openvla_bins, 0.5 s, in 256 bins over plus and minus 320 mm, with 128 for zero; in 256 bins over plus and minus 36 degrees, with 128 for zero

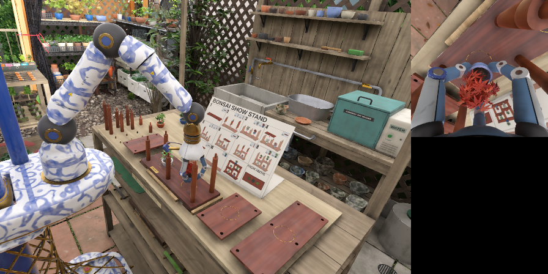R -58 145 923, -7 89 45, 46 -37 81, 38, tips 0 -27 146, 23 13 146, -24 13 146. Base. Camera 640, 8 -89 -46

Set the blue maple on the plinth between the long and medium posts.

127 136 132 127 127 129 41 128 128 128 128 128 128 128 128 128 128 128 128
